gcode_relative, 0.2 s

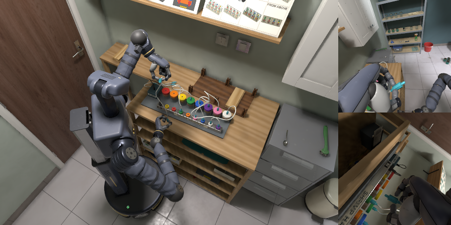R 361 107 972, 88 46 -12, -46 88 -6, 10, tips 18 29 106, 18 65 108, 6 43 74, -10 40 66, -22 39 59. L 318 36 1416, -15 -40 -91, -94 34 0, 2, tips 17 -34 106, 18 -57 108, 7 -45 63, -11 -44 55, -22 -42 50. Base. Camera 194 -706 2204, 12 57 -81, 97 -24 -3

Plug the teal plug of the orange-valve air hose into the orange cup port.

T1 G91 G1 X0.0 Y0.0 Z0.0 A0.0 B0.0 C0.0 S6.1
T1 M100 (thumb) -0.2 4.1 0.3
T1 M100 (index) 1.1 -4.1 0.0
T2 G91 G1 X0.0 Y0.0 Z0.0 A0.0 B0.0 C0.0 S0.0
